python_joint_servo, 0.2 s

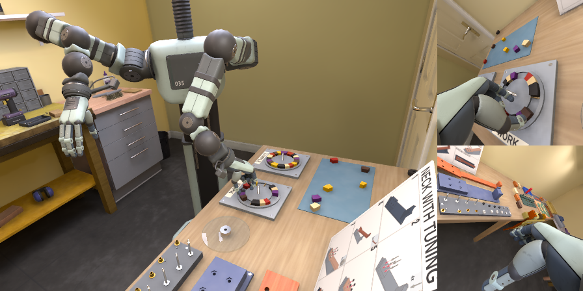R joints 140 45 49 115 57 5 -25, 519 -234 272, 0 0 -100, 100 0 0, 81, tips 13 -10 103, 18 89 104, 3 90 105, -11 90 102. L joints 108 -15 23 83 59 -38 103, 452 160 45, 1 0 -100, 34 -94 0, 18, tips 13 -19 104, 13 -62 105, 6 -37 62, -9 -34 55. Torso joints 823. Base. Camera 1124 117 526, -90 -3 -43, 1 100 -9
right.servo_j([2.443, 0.793, 0.847, 2.013, 0.995, 0.089, -0.433])
right.gripper.move(0.081)
right.move_thumb(0.013, -0.010, 0.103)
right.move_index(0.018, 0.089, 0.104)
right.move_middle(0.003, 0.090, 0.105)
right.move_ring(-0.011, 0.090, 0.102)
left.servo_j([1.882, -0.266, 0.410, 1.452, 1.036, -0.669, 1.790])
left.gripper.move(0.018)
left.move_thumb(0.013, -0.019, 0.104)
left.move_index(0.013, -0.062, 0.105)
left.move_middle(0.006, -0.037, 0.062)
left.move_ring(-0.009, -0.034, 0.055)
torso.move(0.823)
base.move(0.000, 0.000, 0.000)

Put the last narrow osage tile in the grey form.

right.servo_j([2.443, 0.791, 0.848, 2.013, 0.995, 0.089, -0.431])
left.servo_j([1.990, -0.172, 0.415, 1.567, 1.042, -0.662, 1.770])
left.gripper.move(0.017)
left.move_index(0.013, -0.060, 0.105)
left.move_middle(0.006, -0.037, 0.061)
